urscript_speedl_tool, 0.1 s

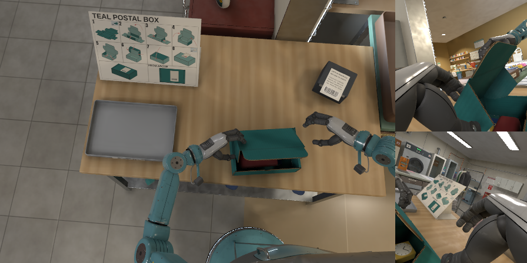R 372 1055 335, -58 81 10, -49 -45 75, 51, tips 15 14 124, 21 79 125, 4 80 125. L 137 1114 299, 77 64 0, -46 56 -69, 49, tips 16 -15 124, 21 -79 125, 4 -79 125. Base. Camera 1249, 0 95 31, 100 0 0

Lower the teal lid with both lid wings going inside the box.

speedl(in_tool([0.110, 0.055, -0.043, 0.01, -0.68, 0.41]), a=5) # right
rq_move(119) # right
set_thumb([0.000, 0.000, 0.000]) # right
set_index([0.000, 0.000, 0.000]) # right
set_middle([0.000, 0.000, 0.000]) # right
speedl(in_tool([0.000, 0.000, 0.000, 0.00, 0.00, 0.00]), a=5) # left
rq_move(127) # left
set_thumb([0.000, 0.000, 0.000]) # left
set_index([0.000, 0.000, 0.000]) # left
set_middle([0.000, 0.000, 0.000]) # left
set_base([0.000, 0.000, 0.00])
